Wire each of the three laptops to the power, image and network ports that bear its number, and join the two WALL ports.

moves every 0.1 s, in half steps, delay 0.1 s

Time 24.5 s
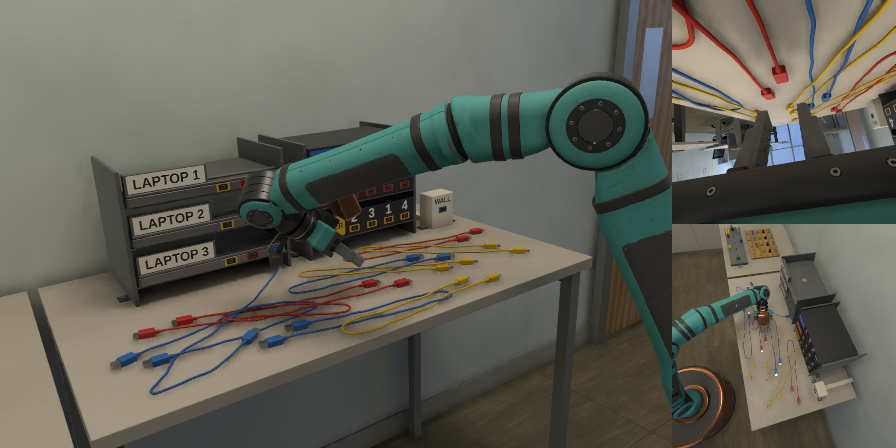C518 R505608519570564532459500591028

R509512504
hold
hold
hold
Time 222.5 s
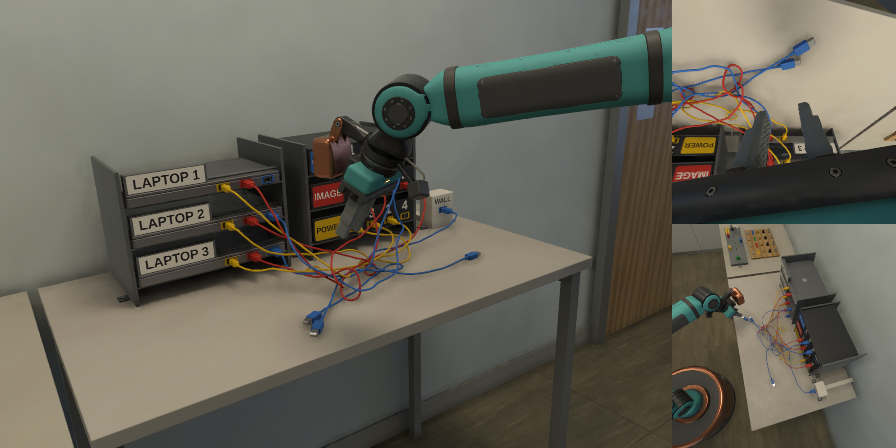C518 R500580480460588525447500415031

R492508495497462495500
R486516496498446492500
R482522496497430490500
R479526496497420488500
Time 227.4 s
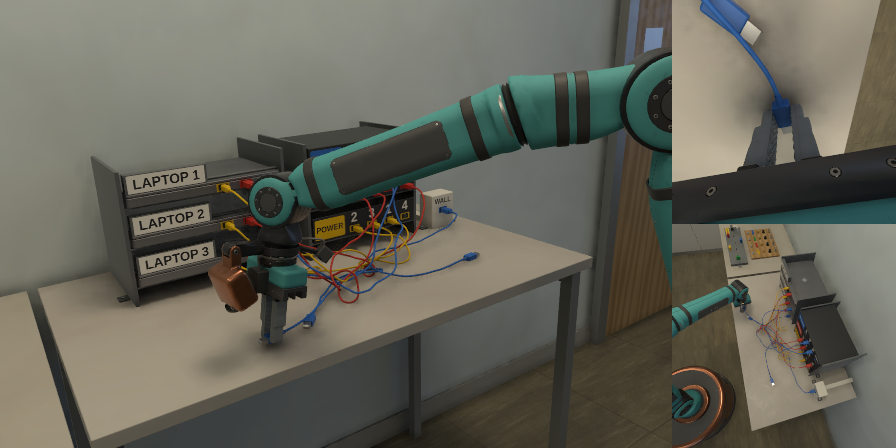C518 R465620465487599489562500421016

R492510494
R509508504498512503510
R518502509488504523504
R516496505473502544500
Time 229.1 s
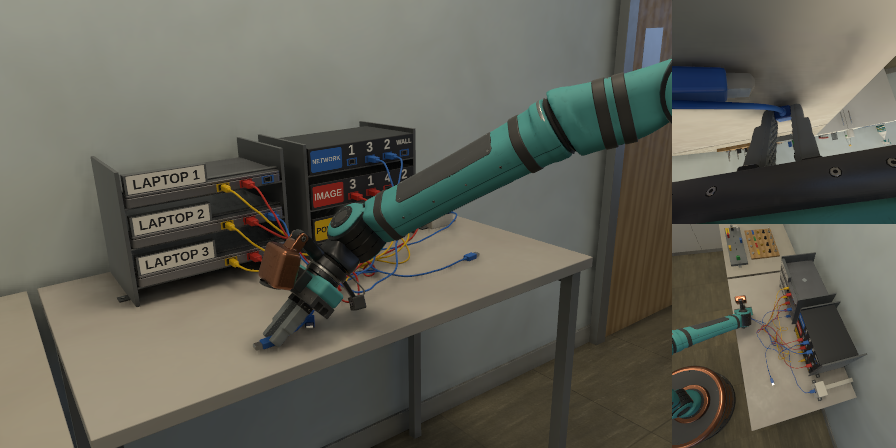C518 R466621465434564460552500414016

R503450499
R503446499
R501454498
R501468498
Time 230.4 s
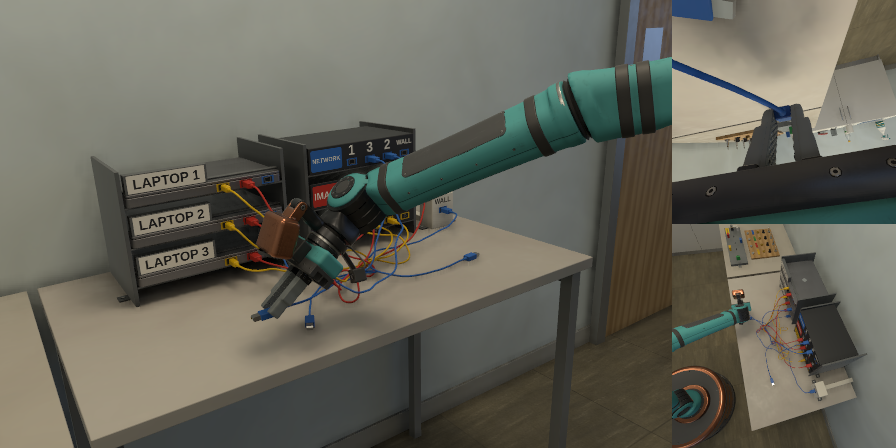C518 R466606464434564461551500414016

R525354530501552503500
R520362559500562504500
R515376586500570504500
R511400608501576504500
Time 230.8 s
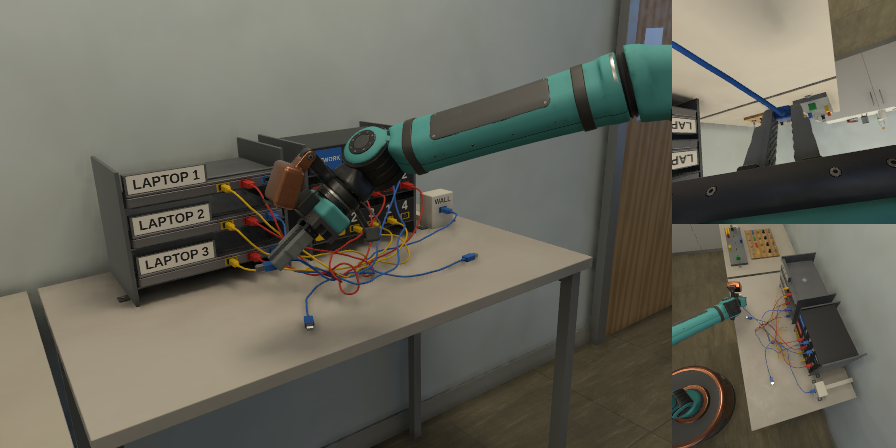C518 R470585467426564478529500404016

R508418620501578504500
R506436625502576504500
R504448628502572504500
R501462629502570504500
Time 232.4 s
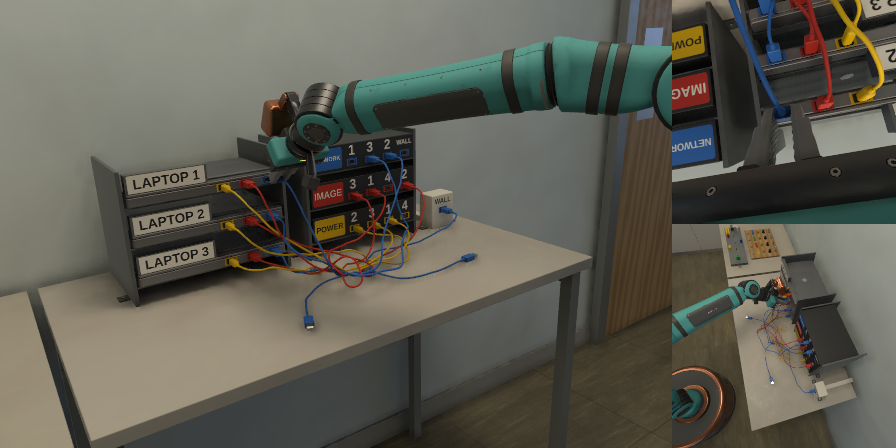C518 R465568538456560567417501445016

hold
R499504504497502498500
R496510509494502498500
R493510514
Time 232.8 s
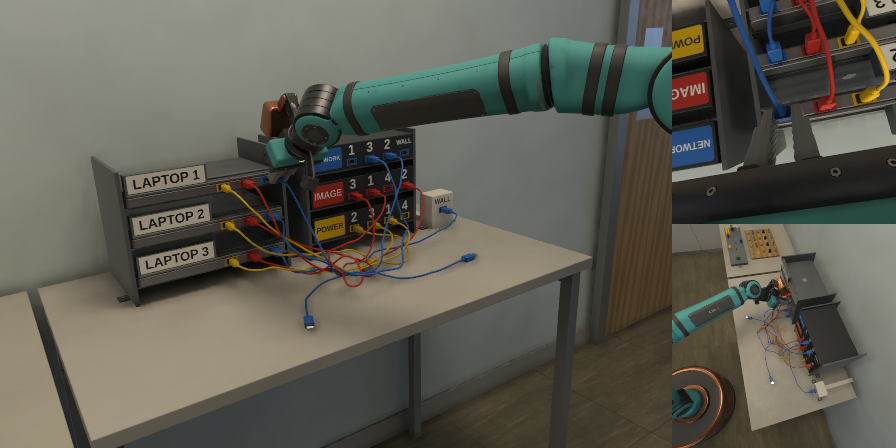C518 R465569539457560567416501445016

R492506516
R492500516
R492496516
R490496520
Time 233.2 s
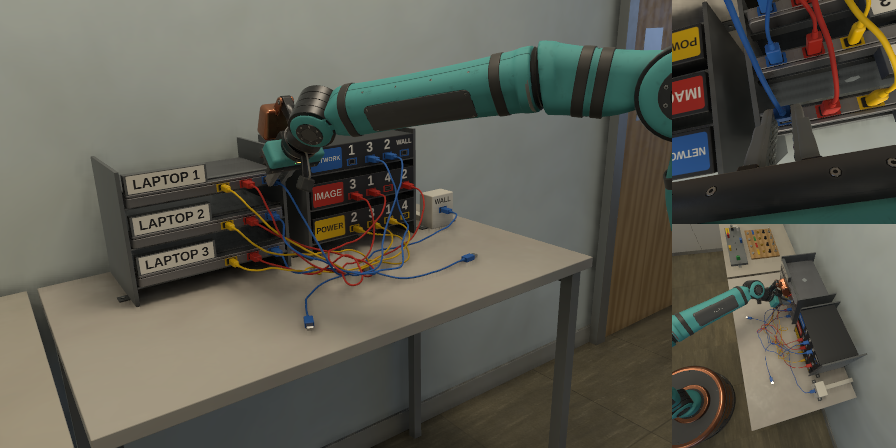C518 R463571542457562566416500446016

R487496523
R486498525
R485498526
R488498523
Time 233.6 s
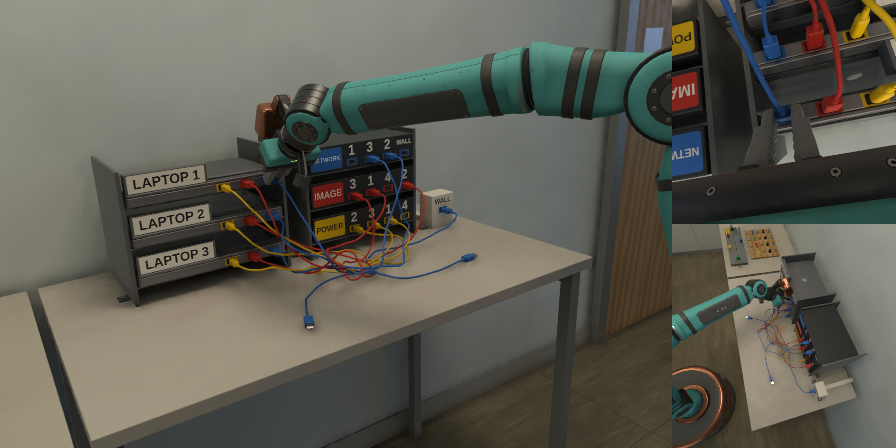C518 R462570544458563565416500446016

hold
R495498508
R499498502
R501498498
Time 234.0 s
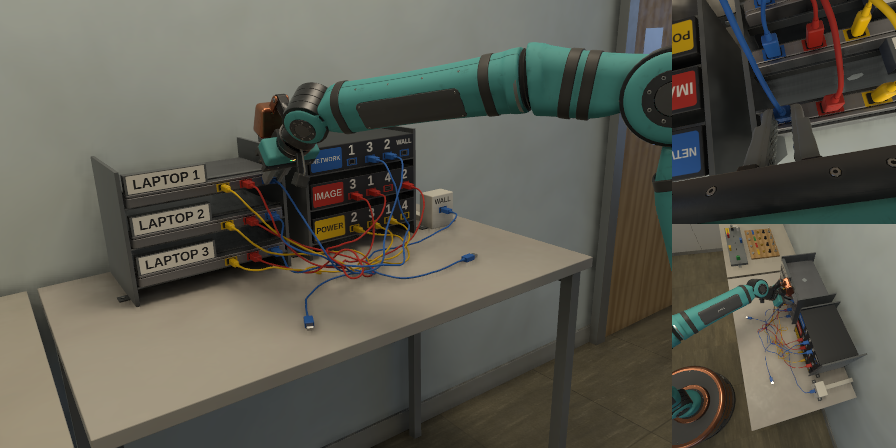C518 R461570545458563565416500446016

R504498498
R504498498
hold
hold
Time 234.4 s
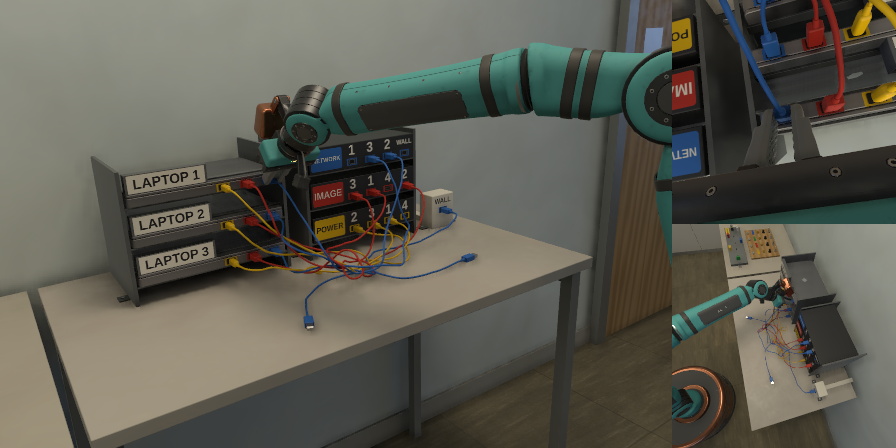C518 R461570545457562566416500445016

R503498499500500500512
hold
hold
hold
R508488491
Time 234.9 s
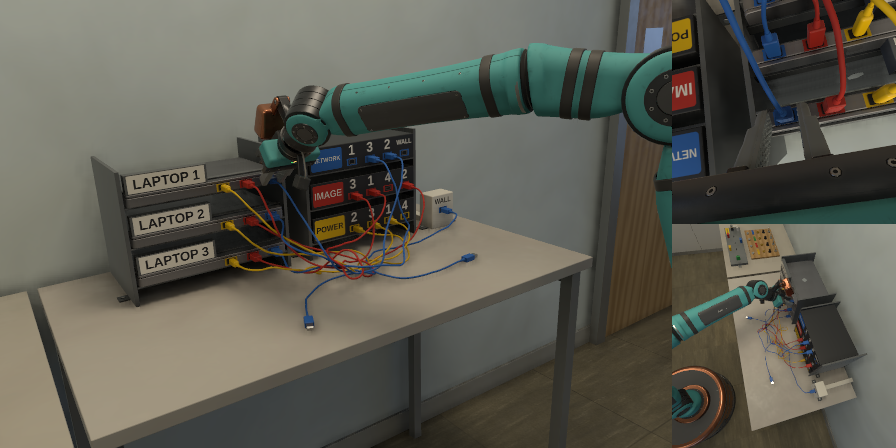C518 R461571545457562566416500445028

R512478482
R525462459498498499503
R537448433495494497500
R552450403491488492500
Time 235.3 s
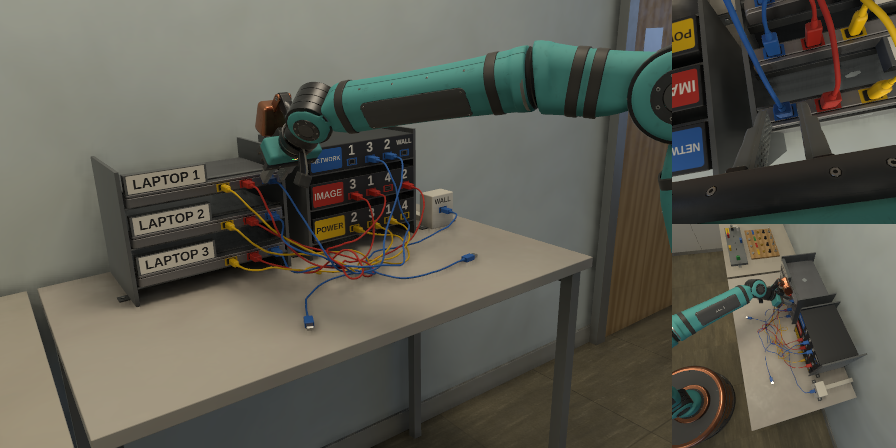C518 R463568543457562566416500445031

R562464375486482488500
R566492356483478486500
R563522348479474485500
R561550347478472483500
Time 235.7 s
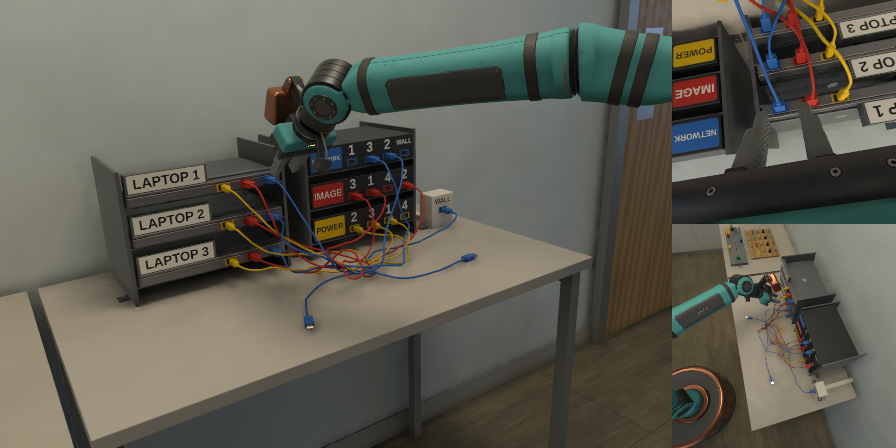C518 R471562525455568559421501439031

R557570350477470481500
R554582357479470478500
R548586368480470478500
R542582384481474480500
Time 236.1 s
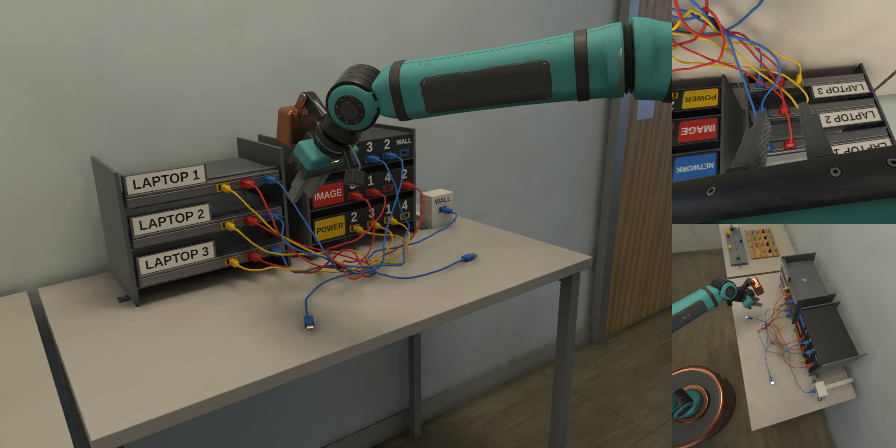C518 R480572501454578543431500427031

R534572402483476480500
R527556425486480483500
R519540448489484486500
R512522469
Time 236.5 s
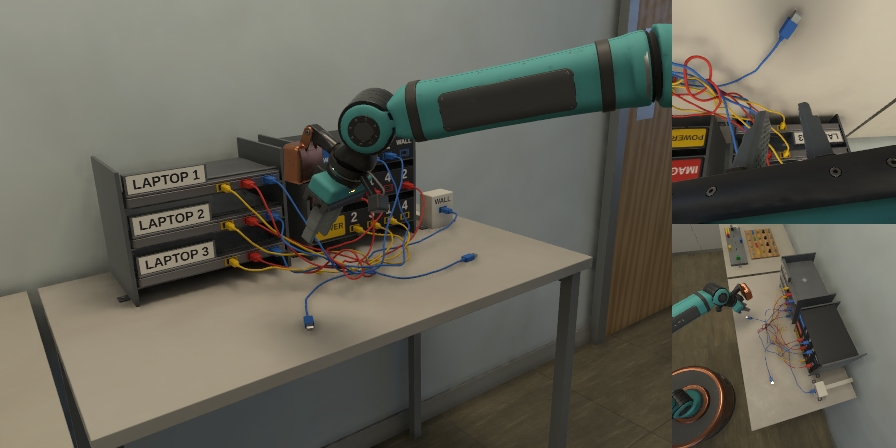C518 R486584485458586530442501418031

R509510484495494496500
hold
hold
R502498499500500500500
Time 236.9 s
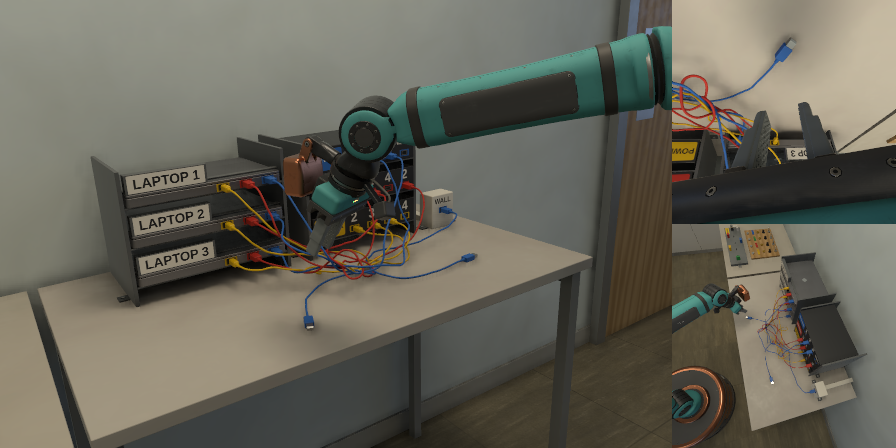C518 R487587481460588525446500416031

hold
hold
R502484499499494498500
R502472499498486497500
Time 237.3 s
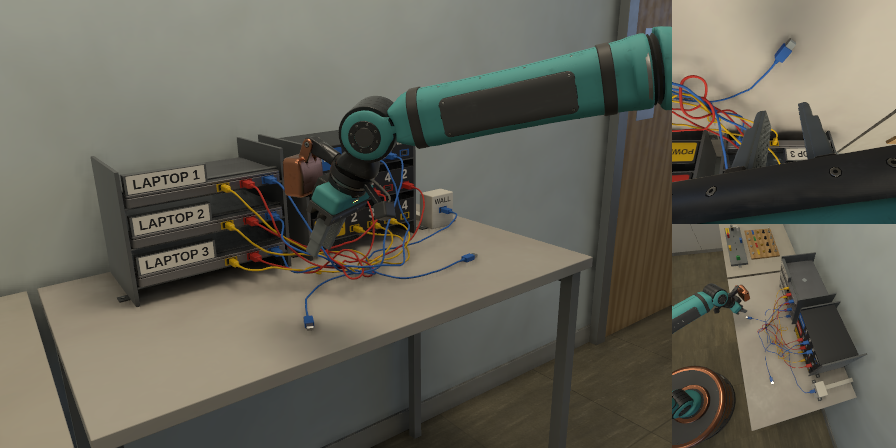C518 R487587481460588525446500416031

R499464498496466493500
R496466498496448489500
R494472497494428485500
R493482499496416482500
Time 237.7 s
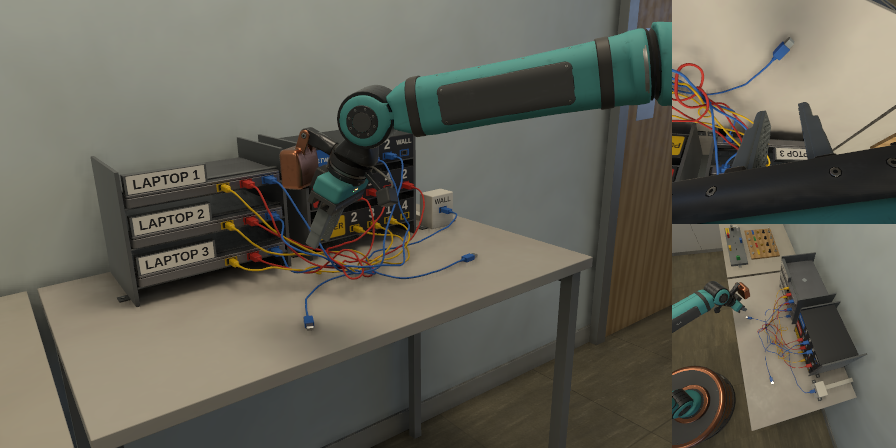C518 R487583481460590518459500409031

R492492501497408480500
R492502502499404478500
R492510503502402478500
R492516504505402478500
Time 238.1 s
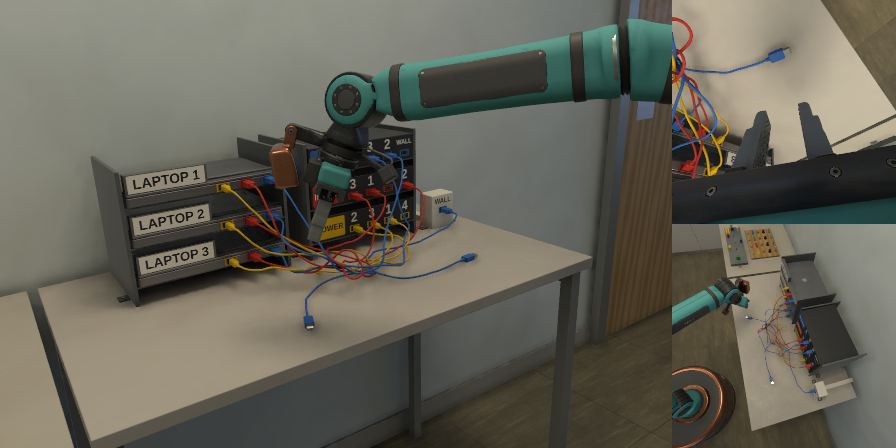C518 R485582481467594499505501400031

R493522507508400479500
R493526508511400479500
R494534508514400480500
R493540507517400483500
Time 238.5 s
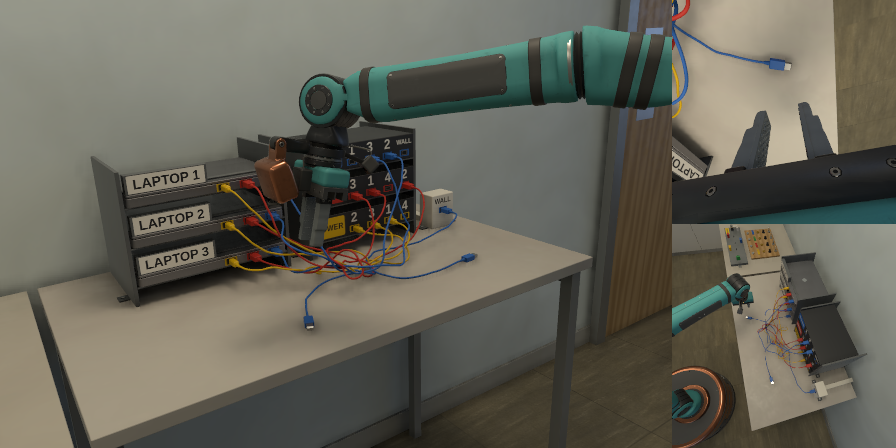C518 R484585482482598489557501418031

R493546507518402487500
R492550506520406489500
R494554501518416491500
R494556496515430495500
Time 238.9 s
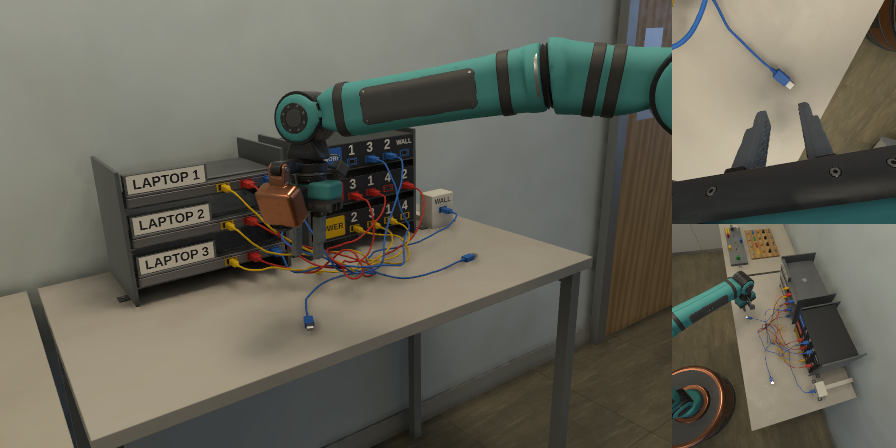C518 R482592483496600492591501459031

R498550492512450498500
R498540492508470500500
R501524494504486499500
hold
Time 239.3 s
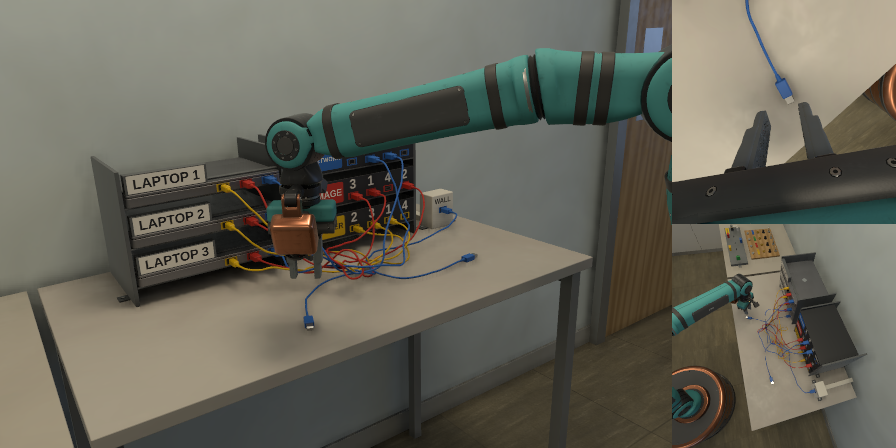C518 R481601483500600499600500491031

R502502498
hold
hold
R502520500500498500500
R502544500
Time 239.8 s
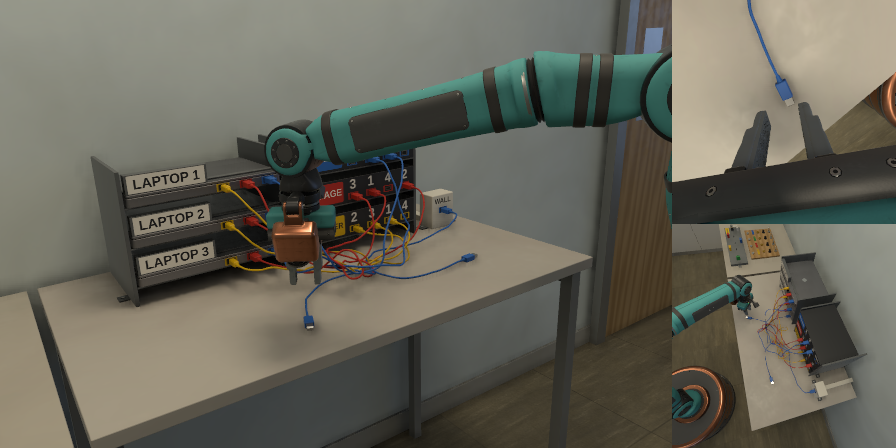C518 R481603482500600500600500493031

R502572500
R502584500
R502578498
R502566498
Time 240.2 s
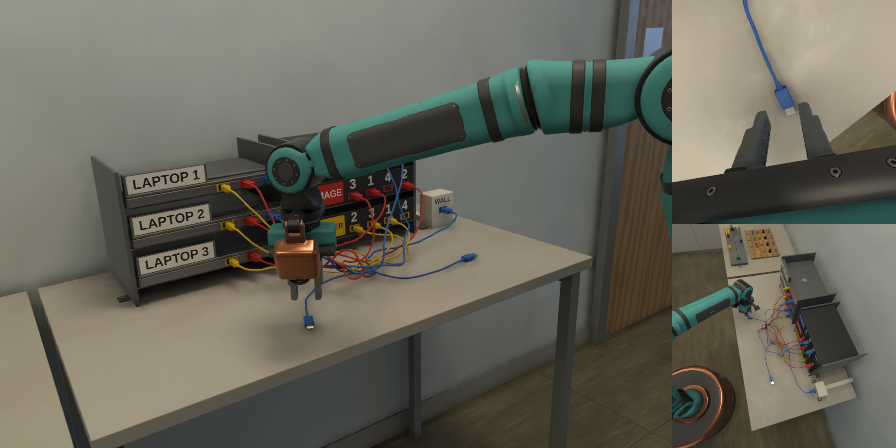C518 R481612482500600500600500494031

R502546498
R502530500
R504516500
R504506500500498502469
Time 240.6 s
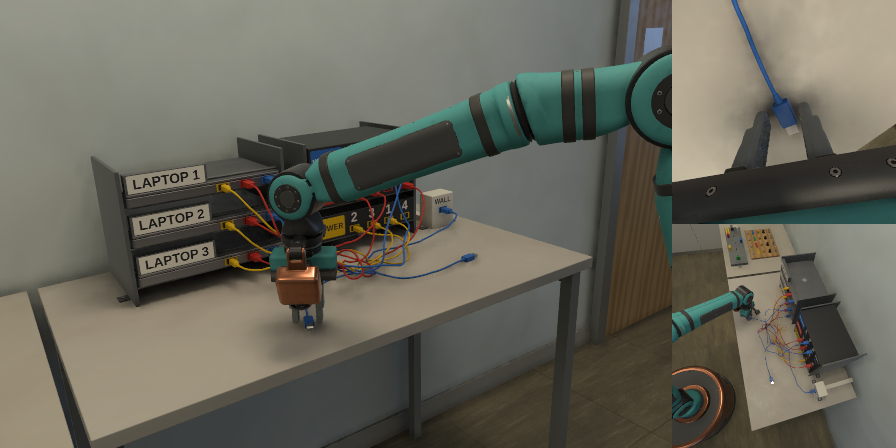C518 R481622482500600500600500494031

hold
hold
R502496498500500500500
R500496498500502500500
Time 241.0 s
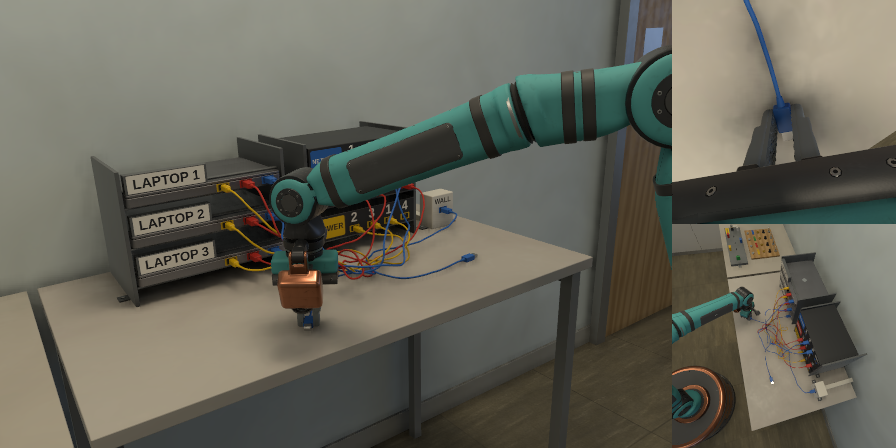C518 R481623482500600500600500495016

R496488496500512500500
R490482492500524500500
R481480489500536500500
R476486484500546500500
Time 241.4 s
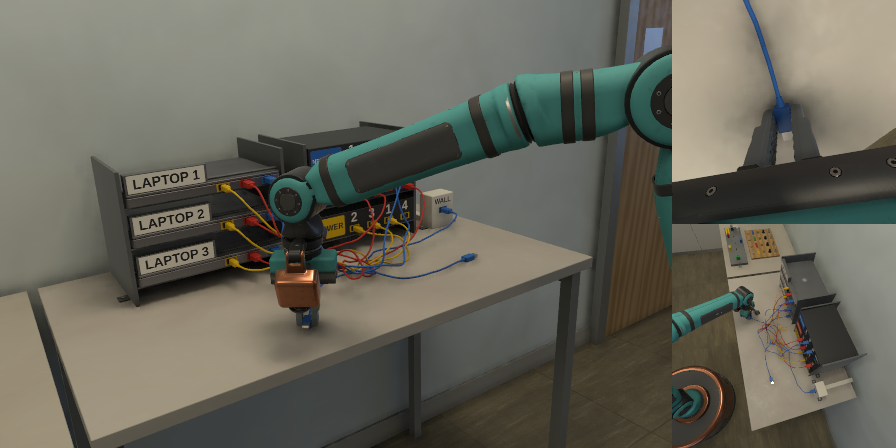C518 R480622482500600500600500490016

R471494484500554500500
R470498482500558500500
R467498481500562500500
R468498478500564500500
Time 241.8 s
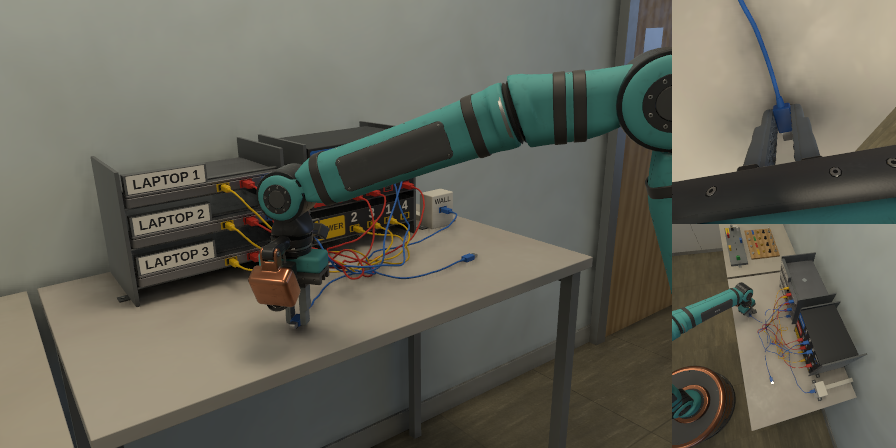C518 R476621480500600500593500463016

R468496480501564502500
R467496480501562502500
R468496481501558502500
R471498483500556500500
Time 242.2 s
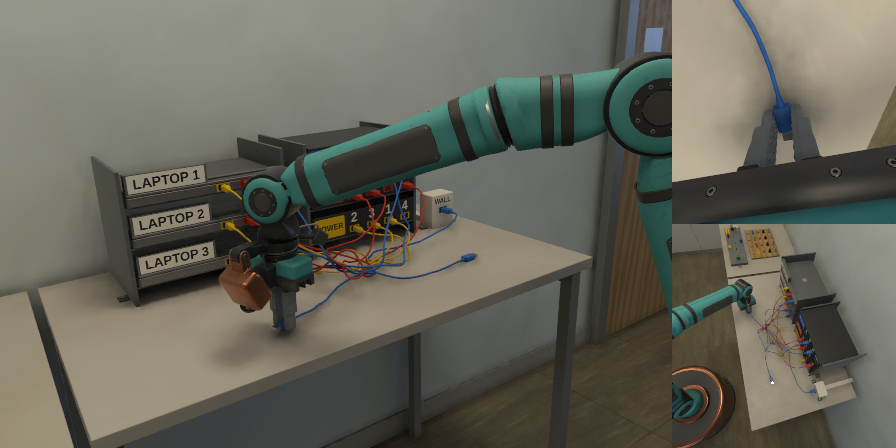C518 R470621477500600500575500433016

R476502485499550501500
R480508489499542502500
R498510496499526502500
R512510503498514503510
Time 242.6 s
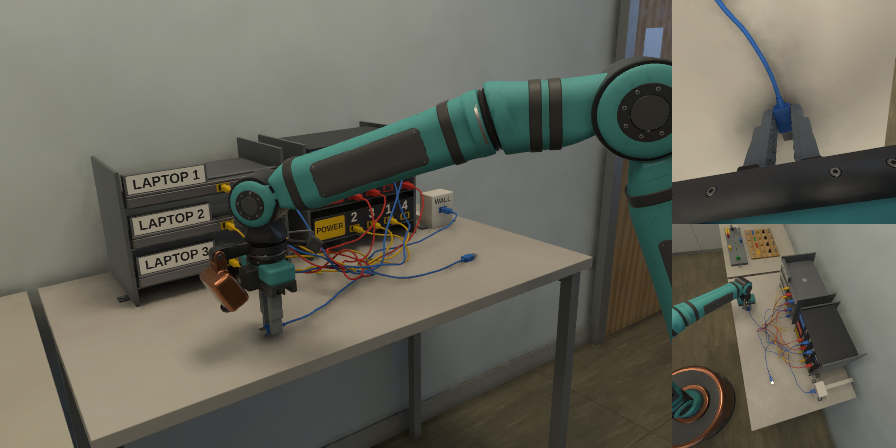C518 R465621474500600500552500415016

R518502508488506521504
R513496505477502542500
R507492504470500561500
R503490499466500568500
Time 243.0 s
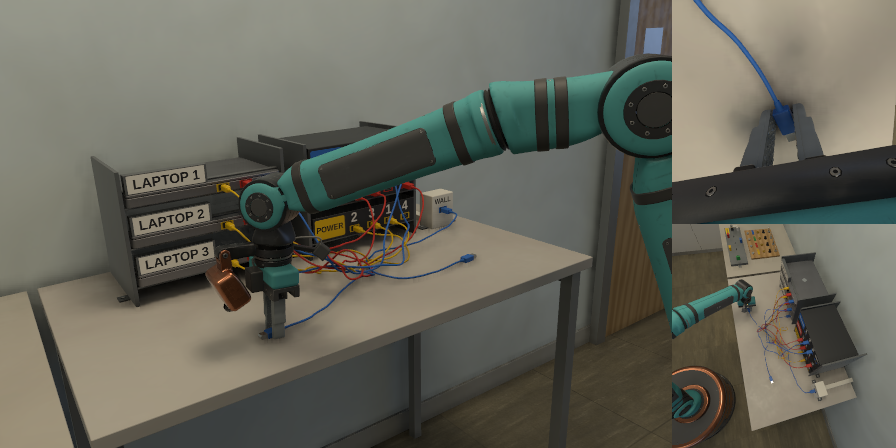C518 R467623475492600495547500412020

R503490499465500570500
R503490499462500570500
R502490501462500571500
R504490502466500568500
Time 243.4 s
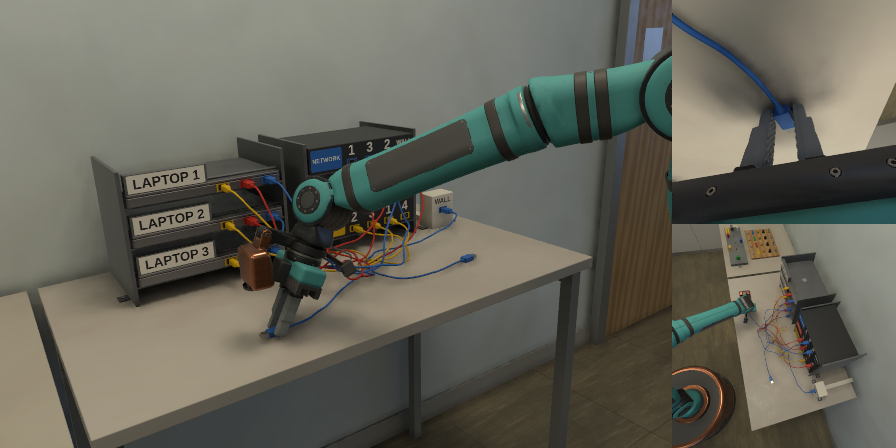C518 R467622474457587476547500412020

R503492504475502550500
R503494504486502529480
hold
R501496498
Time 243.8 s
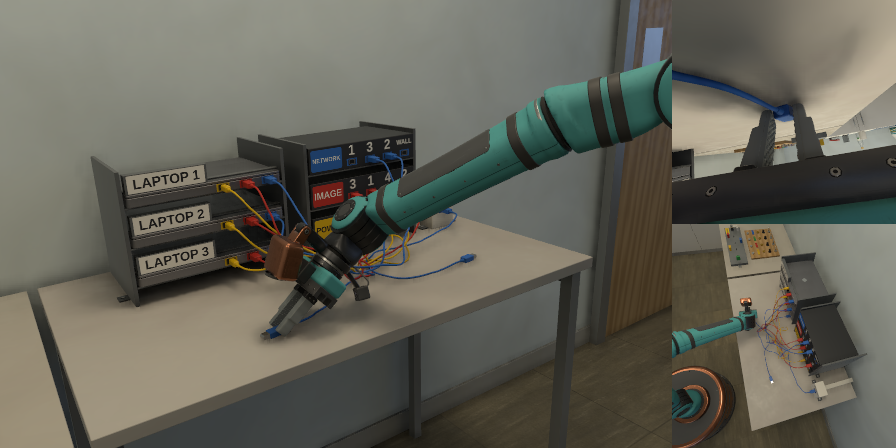C518 R467621475433565464547500412016

hold
R504496497
R503486499
R503476499
R503460499
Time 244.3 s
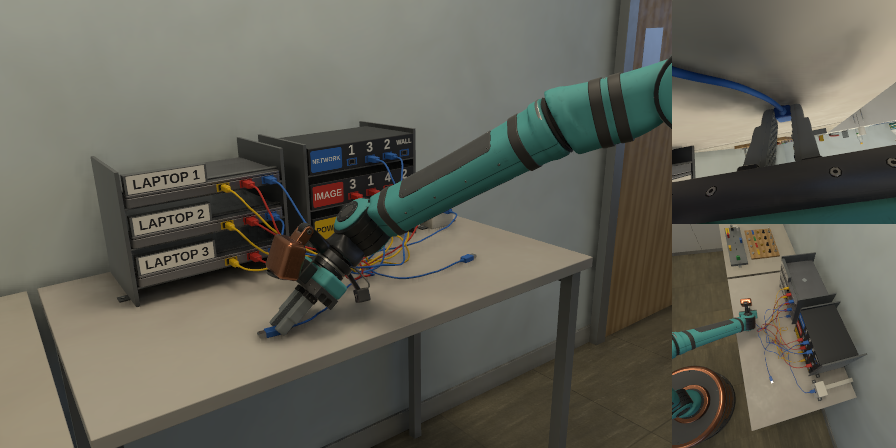C518 R467621475432564464547500412016

R501448498
R501446498
R501456498
R503472499
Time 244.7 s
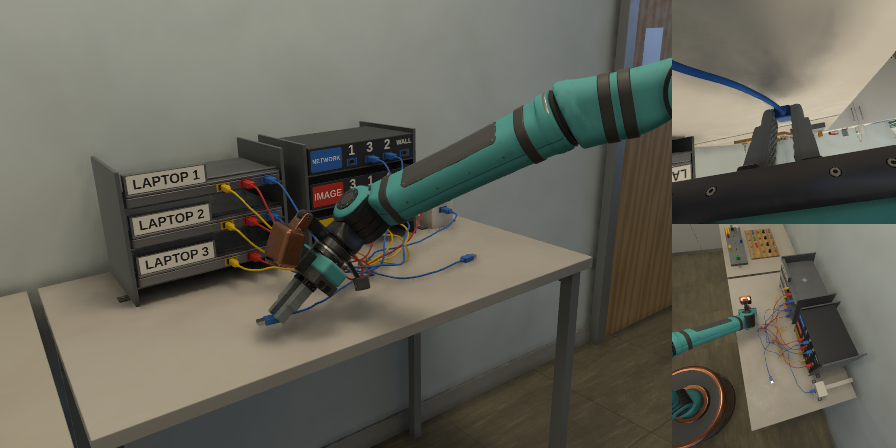C518 R467614475432564464547500412016

hold
hold
hold
hold
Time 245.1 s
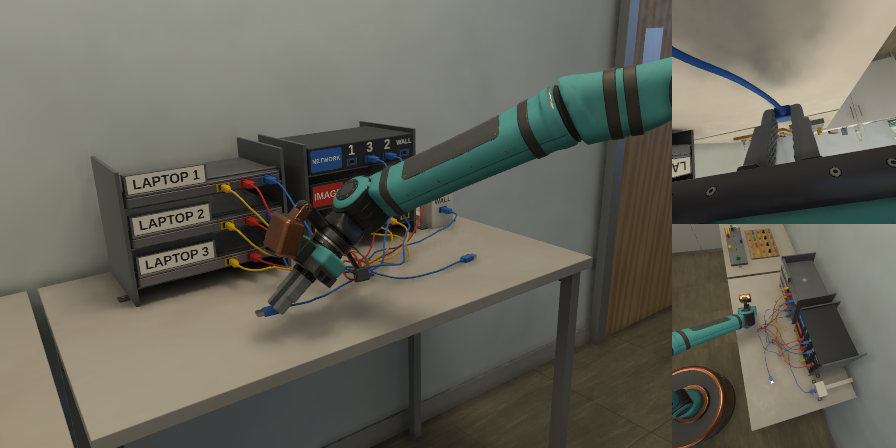C518 R467611475432564464547500412016

R506478494
R512458490500502500500
R522422489500508500500
R533396493500518500500
R546374511500530500500
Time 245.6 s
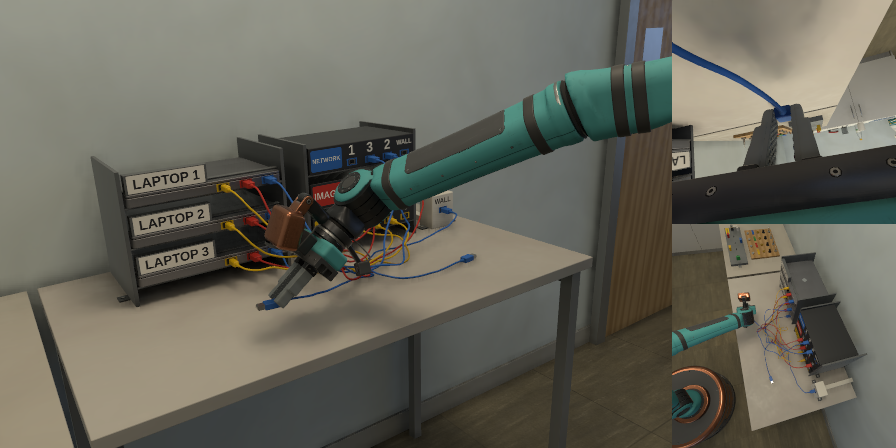C518 R468606474432564465546500411016

R558366533502540501500
R569372563502550501500
R574384587502556501500
R578402609500560500500
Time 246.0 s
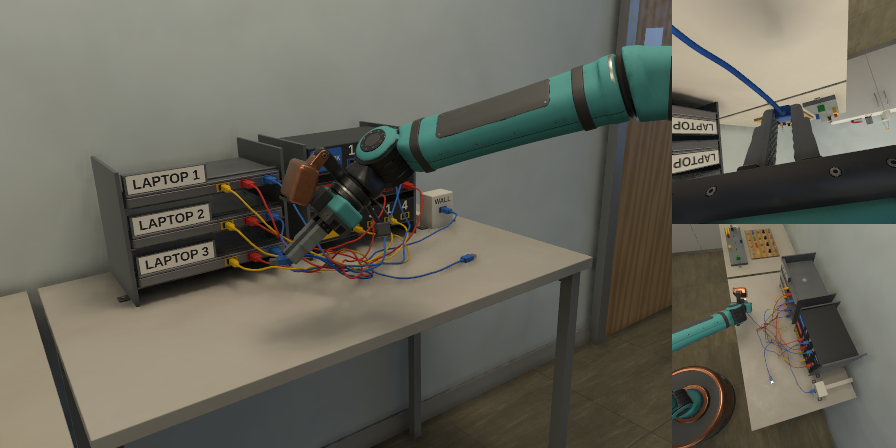C518 R476586478427565478528500404016

R578416621500562500500
R579432633500564500500
R580442640502564500500
R578452647502564500500
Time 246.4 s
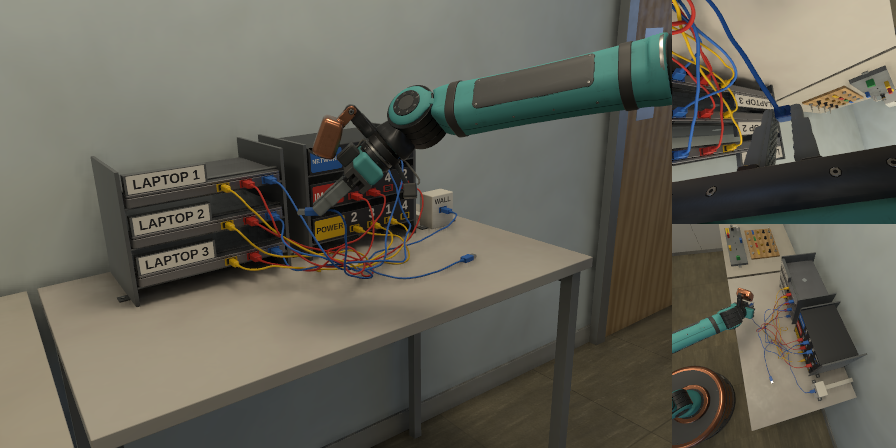C518 R488572496424565503496499400016

R576458650502564500500
R572468652502564500500
R571474654502562499500
R566482657502562499500
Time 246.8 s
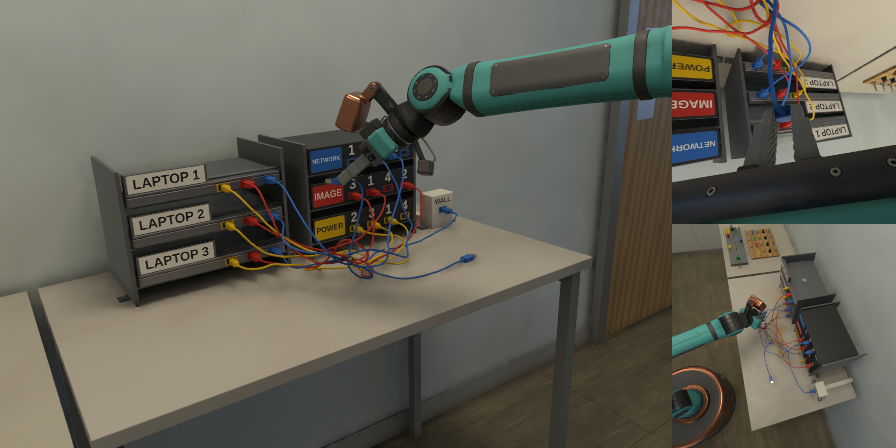C518 R500565519429565529462499407016

R560488658502562499500
R551496654502560499500
R541504649502556499500
R524510631502548499500
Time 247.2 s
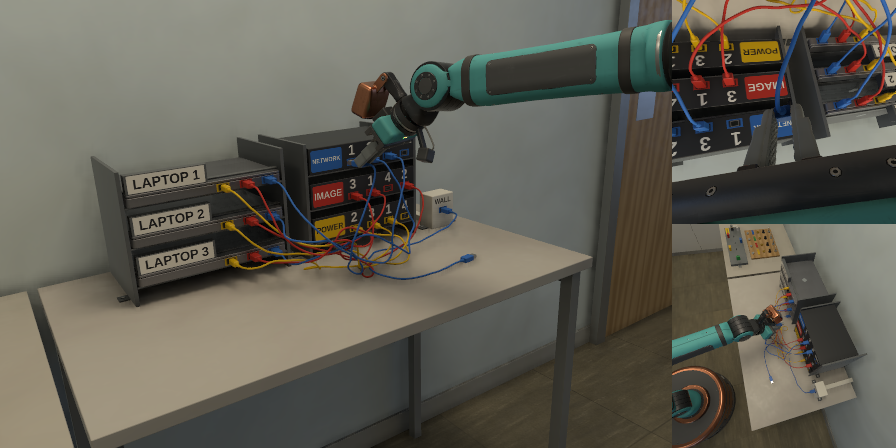C518 R510563544443565550434499425016

R511516609501540499500
R498518580503526500500
R493518555503516500500
R495510531
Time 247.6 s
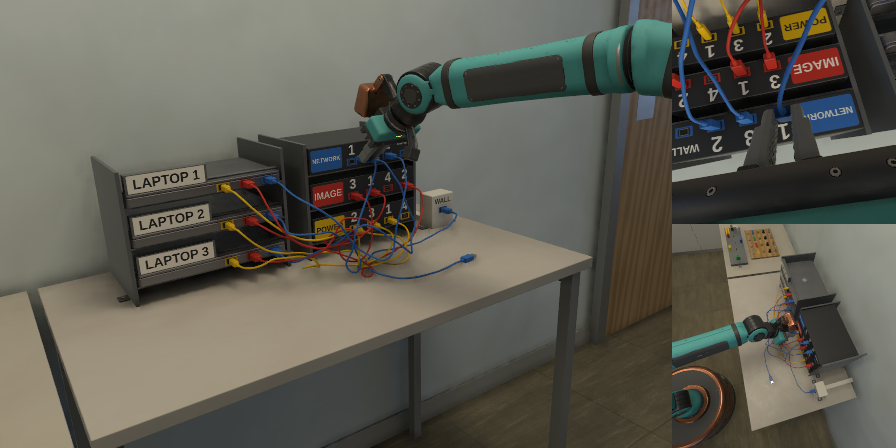C518 R512565563456565562418500443016

hold
hold
R502498501
hold
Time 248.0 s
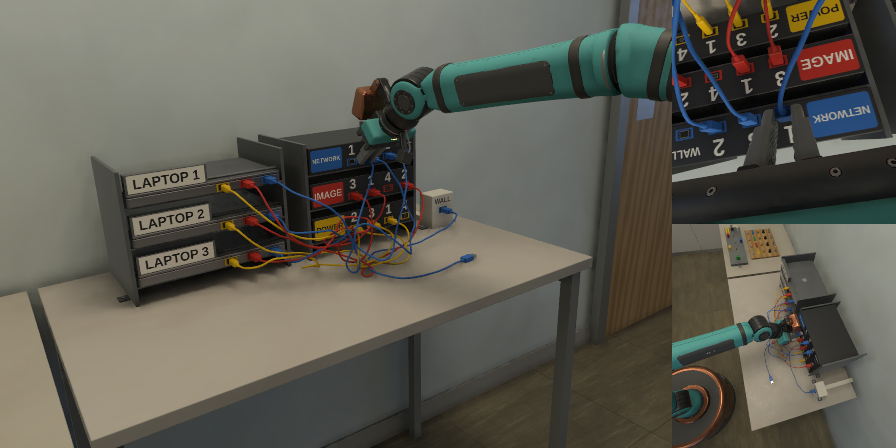C518 R511567567458564564416500445016

hold
hold
R498506503495500497500
R494512508492500494500
R491512513
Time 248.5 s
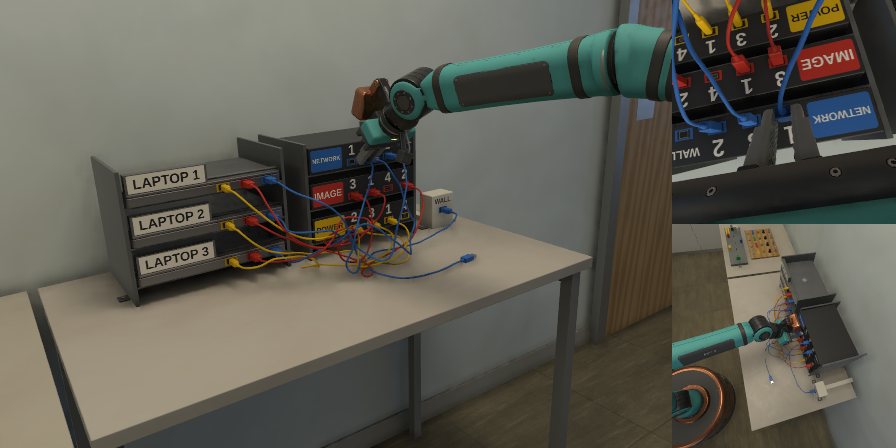C518 R511567567458564564416500445016

R493506514
R493498514
R492498516
R488498521
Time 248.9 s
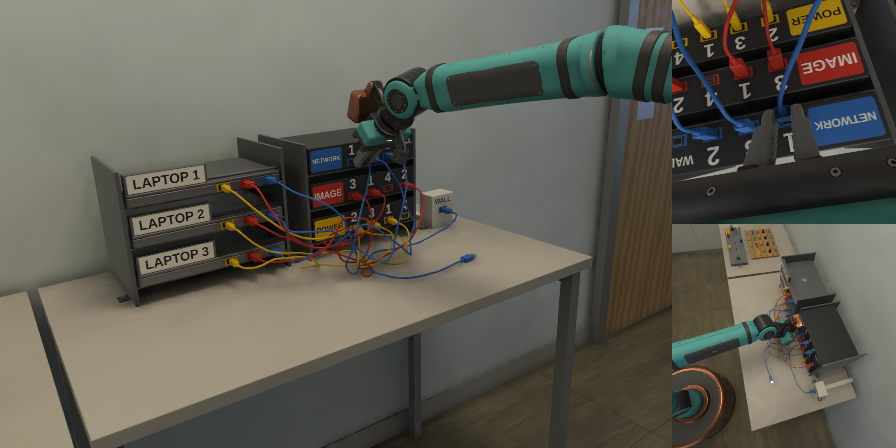C518 R510569569460568562416500445016

R486496524
R484496528
R486496524
R488498521
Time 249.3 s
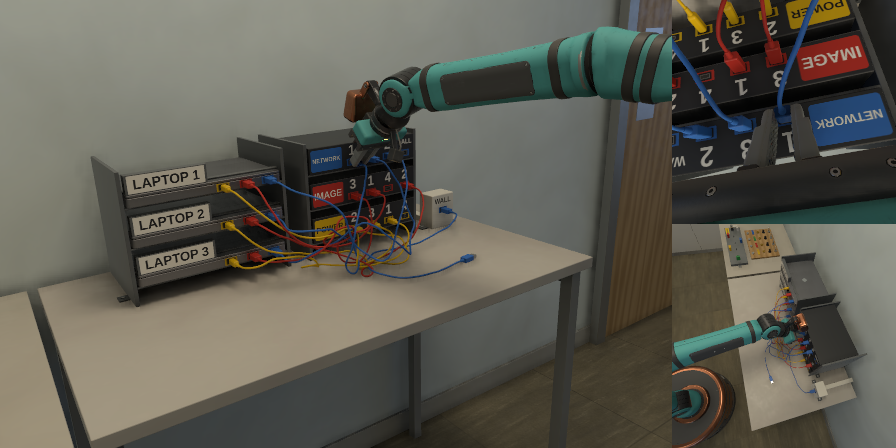C518 R508569572460568561416500445016

hold
R496498509
R501498503
R503498499
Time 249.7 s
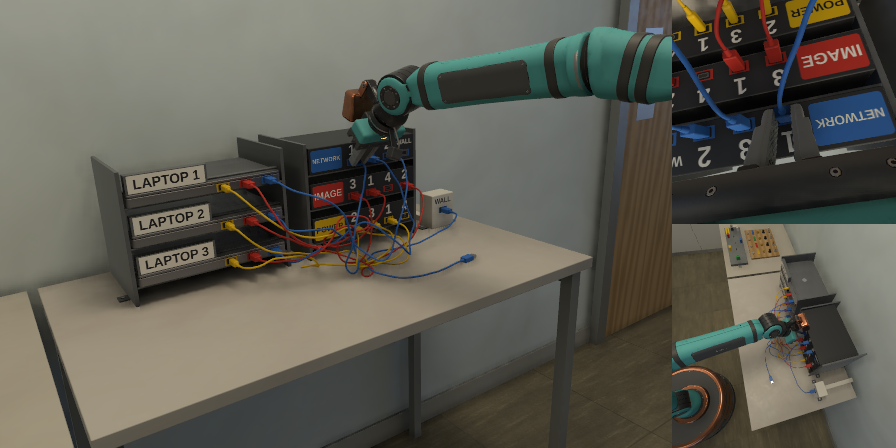C518 R507569573461569560416500445016

R504498498
hold
hold
R503498499502500501512
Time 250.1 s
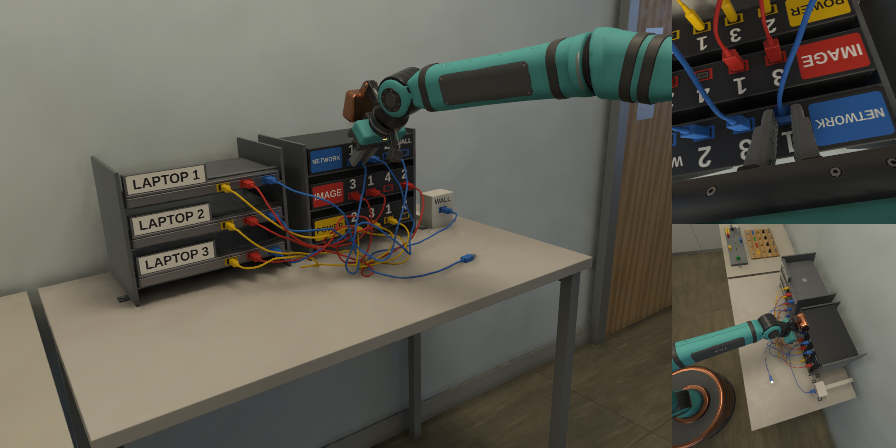C518 R507569573460568561416500445016

hold
hold
R502496497
R503494495
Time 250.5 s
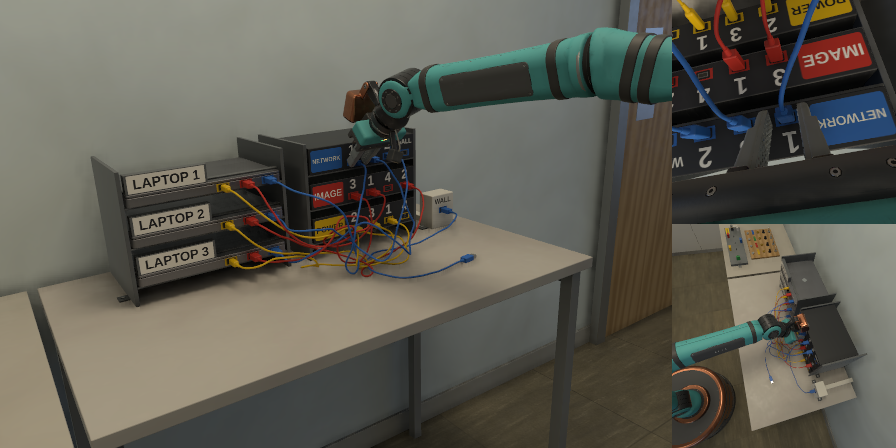C518 R508569573460568562416500445028

R512482486
R525468473498502499500
R554450451497506498503
R585440436493512496500
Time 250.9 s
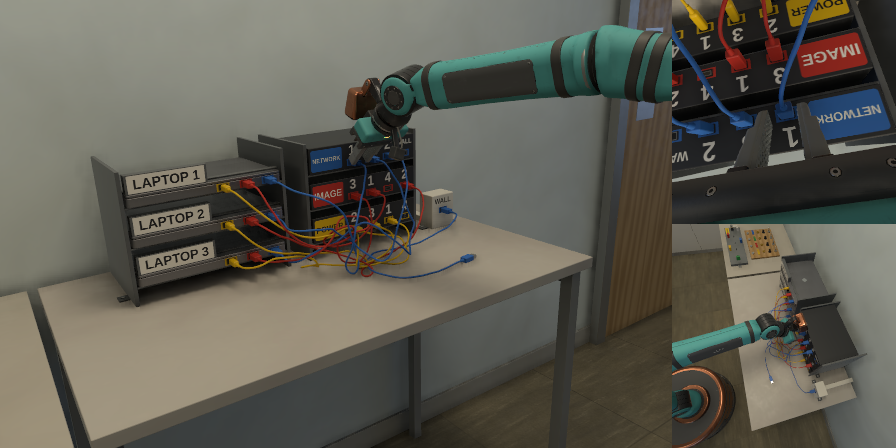C518 R509567571460568562416500445028

R622452429487520494500
R651470432484528492500
R670502440482532492500
R677526450480534491500
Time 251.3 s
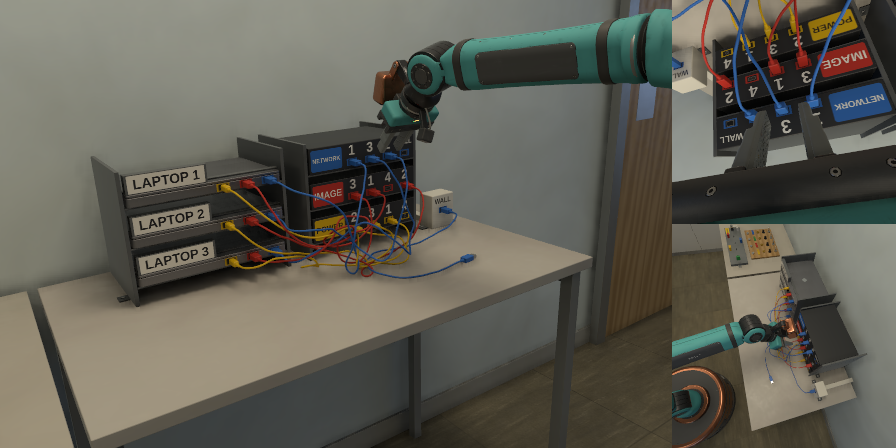C518 R528560560469573561411500455031

R679546460480536490500
R676558468478536491500
R672566474477536492500
R662570478477536493500
